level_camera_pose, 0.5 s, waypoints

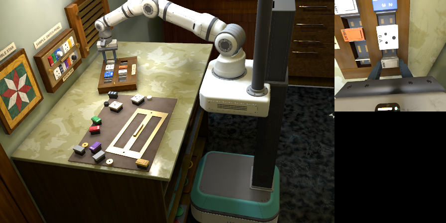R -418 880 1701, -1 100 1, -100 -1 -7, 46. Base. Camera 940, -6 60 80, 100 9 0
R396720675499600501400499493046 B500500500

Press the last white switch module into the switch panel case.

R396723675500600500400500493036
